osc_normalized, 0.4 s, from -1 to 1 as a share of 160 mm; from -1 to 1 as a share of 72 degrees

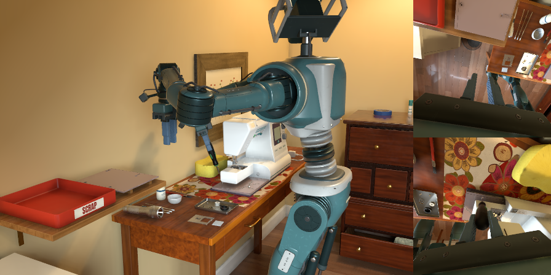R 509 -184 949, -28 -18 -94, 48 -88 3, 25. L 357 329 1098, 0 0 -100, -1 -100 0, 23. Base. Camera -393 1389 1382, 49 -85 -21, -87 -50 -2

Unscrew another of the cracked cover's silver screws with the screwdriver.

[0.001, 0.002, 0.016, -0.126, -0.084, -0.451, 1.00, 0.000, 0.000, 0.000, 0.000, 0.000, 0.000, 0.58, 0.000, 0.000, 0.000]
